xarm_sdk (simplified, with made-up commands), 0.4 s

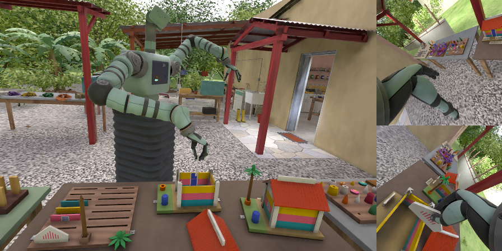R 454 -328 932, -2 -1 -100, 96 28 -2, 2, tips 14 32 104, 18 46 105, 4 47 105. L 435 353 1231, 0 0 -100, -100 0 0, 81, tips 13 10 103, 18 -89 104, 3 -90 105. Base. Camera 679 -1042 1280, -35 90 -27, 92 38 6
right.set_servo_cartesian([454.3, -327.7, 932.3, -178.8, 0.0, 106.5])
right.set_gripper_position(21)
right.move_thumb(13.5, 31.7, 104.5)
right.move_index(18.2, 46.0, 105.0)
right.move_middle(3.9, 46.5, 105.4)
left.set_servo_cartesian([435.2, 353.4, 1230.8, -179.9, 0.1, -89.9])
left.set_gripper_position(850)
left.move_thumb(12.7, 10.3, 103.3)
left.move_index(17.8, -89.0, 104.3)
left.move_middle(3.4, -89.5, 105.2)
base.move(0.0, 0.0, 0.0)

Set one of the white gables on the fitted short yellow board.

right.set_servo_cartesian([511.3, -273.9, 917.8, -179.2, 0.2, 118.8])
right.set_gripper_position(0)
right.move_thumb(14.9, 41.8, 101.3)
right.move_index(17.4, 39.2, 102.3)
right.move_middle(4.0, 42.8, 103.9)
left.set_servo_cartesian([435.1, 353.8, 1230.9, -179.9, 0.0, -89.9])
